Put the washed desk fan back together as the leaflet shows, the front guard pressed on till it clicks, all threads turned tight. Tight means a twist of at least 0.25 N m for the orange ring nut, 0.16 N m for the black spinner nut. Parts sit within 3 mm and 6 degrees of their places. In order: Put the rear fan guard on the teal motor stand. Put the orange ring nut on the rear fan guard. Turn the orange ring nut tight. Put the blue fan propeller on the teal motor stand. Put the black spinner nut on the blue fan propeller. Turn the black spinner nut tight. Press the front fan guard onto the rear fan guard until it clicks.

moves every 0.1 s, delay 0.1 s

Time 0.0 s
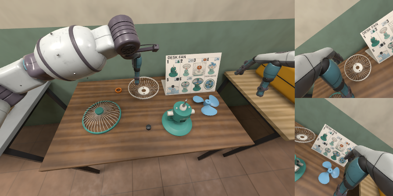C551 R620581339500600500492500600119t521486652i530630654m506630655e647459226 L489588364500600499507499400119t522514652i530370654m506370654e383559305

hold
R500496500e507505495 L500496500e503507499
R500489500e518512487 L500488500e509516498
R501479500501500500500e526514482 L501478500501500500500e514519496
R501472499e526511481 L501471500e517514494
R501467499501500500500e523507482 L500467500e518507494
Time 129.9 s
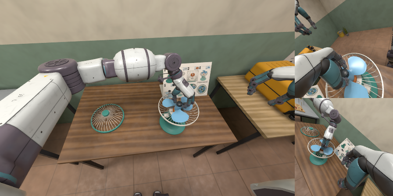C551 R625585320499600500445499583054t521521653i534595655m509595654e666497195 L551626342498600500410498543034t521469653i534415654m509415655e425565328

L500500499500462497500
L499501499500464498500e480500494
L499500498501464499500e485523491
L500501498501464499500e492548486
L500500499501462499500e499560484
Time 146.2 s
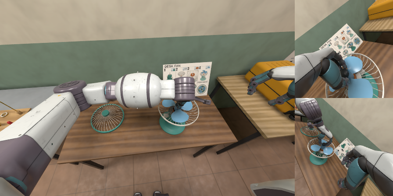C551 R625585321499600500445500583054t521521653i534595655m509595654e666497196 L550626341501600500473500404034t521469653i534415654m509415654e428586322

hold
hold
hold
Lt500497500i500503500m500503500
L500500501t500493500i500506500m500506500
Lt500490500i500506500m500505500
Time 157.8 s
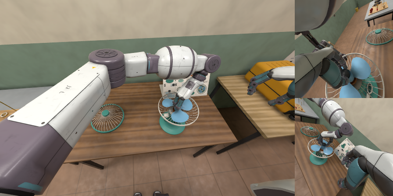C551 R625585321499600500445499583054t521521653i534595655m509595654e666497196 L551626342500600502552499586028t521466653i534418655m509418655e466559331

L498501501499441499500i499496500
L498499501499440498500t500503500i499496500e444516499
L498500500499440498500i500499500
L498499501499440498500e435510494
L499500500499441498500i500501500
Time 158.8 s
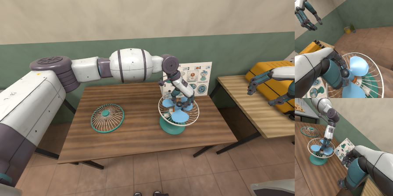C551 R625584320499600500445499583054t521521653i534595655m509595654e666497195 L551626342498600500405498530034t521469653i534415655m509415655e421562328

L500499499501464498500e480497494
L500501498501464499500e484527490
L499501498501463499500e491551486
L499500500501462499500e499560483
L499501500501459499500
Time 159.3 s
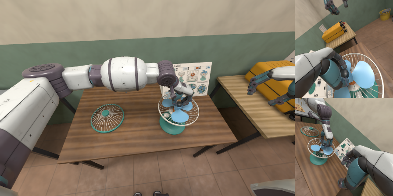C551 R625585320499600500445499583054t521521653i534595655m509595654e666497195 L551626342499600499406499467034t521469653i534415655m509415655e413567324

L501500500501456500500
L502500499501455500500
L502501499501455501500
L500501500502460501500e534514503
L501500500502471501500e528502507
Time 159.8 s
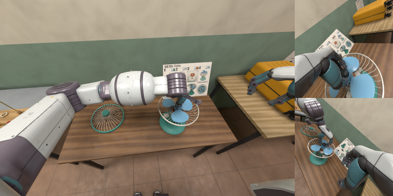C551 R625585321499600500445500583054t521521653i534595655m509595654e666497196 L551627342501600498453498412034t521469653i534415655m509415655e421586320

L500499500502482502500
L500500499501492502500
hold
hold
hold
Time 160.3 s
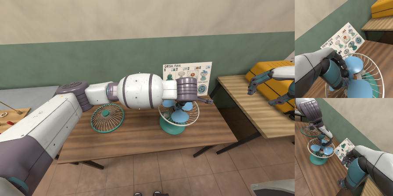C551 R625584320499600500445500583054t521521653i534595655m509595654e666497195 L551626341500600500474500403034t521469653i534415655m509415655e429586322

L500500501500500500500
hold
L500500500
hold
Lt500498500i500501500m500502500
Lt500495500i500505500m500506500
Lt500495500
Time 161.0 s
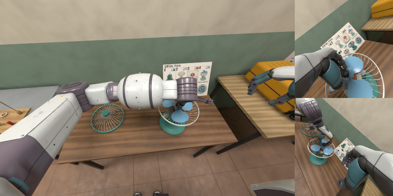C551 R625584320499600500445499583054t521521653i534595655m509595654e666497195 L551626342500600500474500403034t521469653i534415655m509415655e429586322

Lt500495500i500505500m500506500
L500500500500501500500t500501500i500505500m500506500
Lt501489497i499505498m500505497
L500501500501502500500t502476493i498510497m500510495
L499501499501508500500t504465487i498515494m499515492
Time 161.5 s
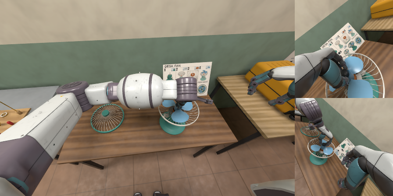C551 R625584320499600500445499583054t521521653i534595655m509595654e666497195 L551626342500600500473500404025t521466653i534421655m509422655e429586321

L499500500500517500500i498515495m499514494e483490500
L500500501500531500500i498516495m499515494
L500499501500543500500
L499499501500548500500e466475499
L500499502499547499500
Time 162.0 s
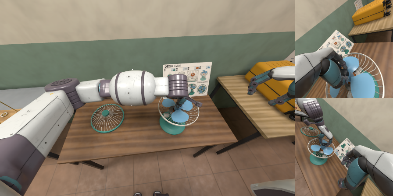C551 R625584320499600500445499583054t521521653i534595655m509595654e666497195 L551627342499600501439500421021t522463653i534421654m508422654e419581321

L500499502499544499500
L500499501499541499500e492470506
L500499501499538499500
L501499501499537500500t502469488m500515493
L501499501499537500500
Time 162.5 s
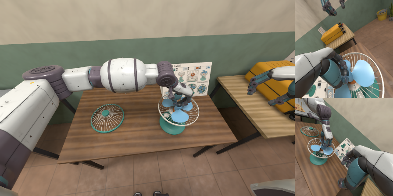C551 R625584320499600500445499583054t521521653i534595655m509595654e666497195 L550627342500600501401500484021t523463653i535420654m508422654e412568323

L501499501499538500500
L500499501499539500500e526498508
L500499500499542501500
L501499500500542501500
L501499500500538501500t501469489i497517494e538501508
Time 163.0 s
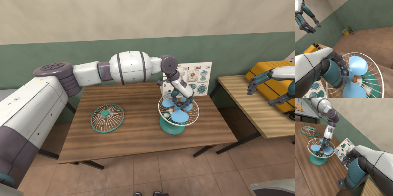C551 R625585321499600500445500583054t521521653i534595655m509595654e666497195 L551627342501600501413500549021t523462652i535420655m509422654e422567326

L500499500500533501500
L500499500500529502500
L500499500500527502500e532494506
L500499500500527502500
L500499499501527501500
